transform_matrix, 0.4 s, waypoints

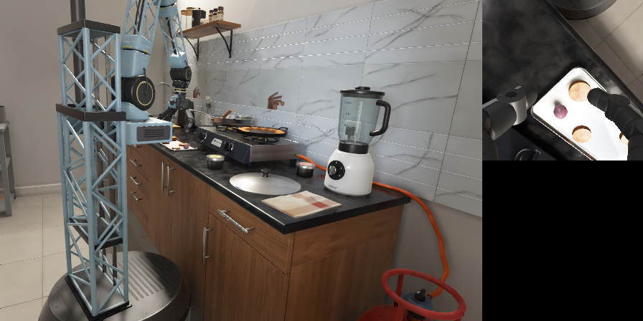R 380 160 942, -2 -1 -100, -51 86 0, 57, tips 0 -41 176, 30 124 157, 0 39 178, -30 124 158. Base. Camera -464 -1168 1157, 68 69 -23, 72 -69 7
matrix: -0.862 -0.506 -0.025 0.380 -0.506 0.862 -0.013 0.160 0.028 0.002 -1.000 0.942; gripper: 0.057; thumb: 0.000 -0.041 0.176; index: 0.030 0.124 0.157; middle: 0.000 0.039 0.178; ring: -0.030 0.124 0.158
base: 0.000 0.000 0.000

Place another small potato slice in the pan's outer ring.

matrix: -0.862 -0.506 0.000 0.389 -0.506 0.862 -0.003 0.210 0.002 -0.003 -1.000 0.885; gripper: 0.058; thumb: 0.000 -0.042 0.176; ring: -0.030 0.125 0.157
